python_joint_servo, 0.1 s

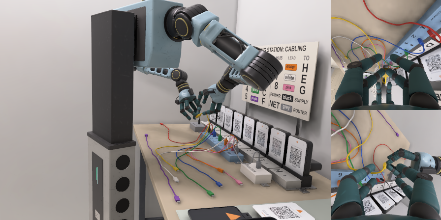R joints 24 57 -56 126 78 -51 -41, 331 -49 199, 0 71 -71, 0 71 71, 43, tips 19 -30 131, 19 30 131, -19 30 131, -19 -30 131. L joints 46 50 -83 119 66 -48 -115, 336 28 144, 0 -57 -82, 100 0 0, 15, tips 18 16 131, 19 -16 131, -19 -8 129, -19 8 129. Torso joints 841. Base. Camera -546 -959 407, 58 80 -18, 81 -58 3
right.servo_j([0.427, 1.000, -0.973, 2.204, 1.369, -0.892, -0.723])
right.gripper.move(0.043)
right.move_thumb(0.019, -0.030, 0.131)
right.move_index(0.019, 0.030, 0.131)
right.move_middle(-0.019, 0.030, 0.131)
right.move_ring(-0.019, -0.030, 0.131)
left.servo_j([0.800, 0.868, -1.448, 2.078, 1.156, -0.841, -2.015])
left.gripper.move(0.015)
left.move_thumb(0.018, 0.016, 0.131)
left.move_index(0.019, -0.016, 0.131)
left.move_middle(-0.019, -0.008, 0.129)
left.move_ring(-0.019, 0.008, 0.129)
torso.move(0.841)
base.move(0.000, 0.000, 0.000)

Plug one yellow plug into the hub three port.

right.servo_j([0.408, 0.979, -0.983, 2.174, 1.378, -0.862, -0.759])
right.gripper.move(0.034)
right.move_thumb(0.019, -0.025, 0.131)
right.move_index(0.019, 0.025, 0.131)
right.move_middle(-0.019, 0.025, 0.131)
right.move_ring(-0.019, -0.025, 0.131)
left.move_index(0.019, -0.016, 0.132)
left.move_middle(-0.019, 0.007, 0.121)
left.move_ring(-0.019, -0.007, 0.121)
